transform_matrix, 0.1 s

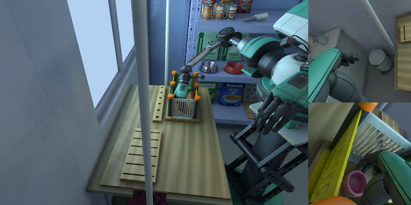R 347 -354 61, -1 1 -100, 56 83 0, 60, tips 15 7 124, 24 82 126, 7 82 125, -10 42 58, -22 41 52. L 349 199 418, 0 0 -100, -98 -18 0, 96, tips 15 12 123, 21 -106 124, 4 -106 125, -13 -107 122, -28 -104 102. Base. Camera 757 485 754, -21 -78 -59, -96 27 -1
right matrix: -0.826 0.564 -0.014 0.347 0.564 0.826 0.010 -0.354 0.017 0.000 -1.000 0.061; gripper: 0.060; thumb: 0.015 0.007 0.124; index: 0.024 0.082 0.126; middle: 0.007 0.082 0.125; ring: -0.010 0.042 0.058; little: -0.022 0.041 0.052
left matrix: 0.185 -0.983 0.002 0.349 -0.983 -0.185 0.001 0.199 0.000 -0.002 -1.000 0.418; gripper: 0.096; thumb: 0.015 0.012 0.123; index: 0.021 -0.106 0.124; middle: 0.004 -0.106 0.125; ring: -0.013 -0.107 0.122; little: -0.028 -0.104 0.102
base: 0.000 0.000 0.000

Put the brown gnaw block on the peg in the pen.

right matrix: -0.826 0.564 -0.014 0.347 0.564 0.826 0.010 -0.354 0.017 0.000 -1.000 0.062; gripper: 0.063; index: 0.024 0.086 0.126; middle: 0.007 0.085 0.125; ring: -0.010 0.041 0.063; little: -0.021 0.040 0.057
